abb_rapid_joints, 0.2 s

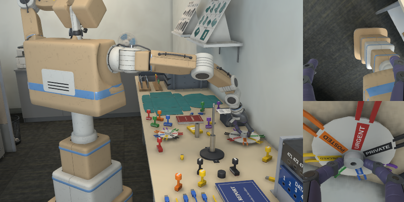R joints 84 65 -122 58 -32 5 30, 446 -661 32, 38 -19 -90, 45 89 0, 31, tips 0 -24 146, 0 24 147. L joints 164 33 -118 121 -76 59 -100, 265 248 413, 0 0 -100, 0 -100 0, 126, tips 0 75 146, 0 -74 147. Torso joints 491. Base. Camera -956 -961 635, 82 49 -29, 51 -86 -3
T_ROB_R: MoveAbsJ [84.0,65.1,-121.7,57.9,-32.0,4.5,30.0], vmax, fine, tool0;
T_ROB_R: g_MoveTo 31.4;
T_ROB_R: Set_thumb [0.0,-24.0,146.2];
T_ROB_R: Set_index [0.0,23.9,146.7];
T_ROB_L: MoveAbsJ [164.3,32.9,-117.7,120.6,-75.5,58.8,-100.0], vmax, fine, tool0;
T_ROB_L: g_MoveTo 126.1;
T_ROB_L: Set_thumb [0.0,74.6,146.0];
T_ROB_L: Set_index [0.0,-74.0,146.6];
Set_torso [490.8];
Set_base [0.0,0.0,0.0];

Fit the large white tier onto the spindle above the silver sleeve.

T_ROB_R: MoveAbsJ [84.9,65.8,-121.7,59.1,-32.8,3.9,29.8], vmax, fine, tool0;
T_ROB_R: g_MoveTo 13.6;
T_ROB_R: Set_thumb [0.0,-4.0,138.2];
T_ROB_R: Set_index [0.0,-5.1,133.7];
T_ROB_L: MoveAbsJ [164.4,32.9,-117.7,120.6,-75.5,58.9,-100.0], vmax, fine, tool0;
